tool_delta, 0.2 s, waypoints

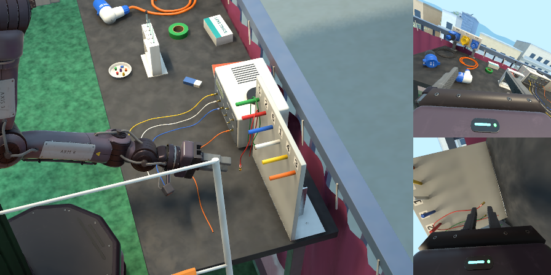R 20 1257 1014, 96 26 5, -27 95 16, 24. L -508 1189 1661, 94 7 32, 33 -29 -90, 110. Base. Camera 2186, -1 75 66, 100 2 0

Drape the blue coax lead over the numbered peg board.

R481501485487488475500 L500500501500500500500 B500500500
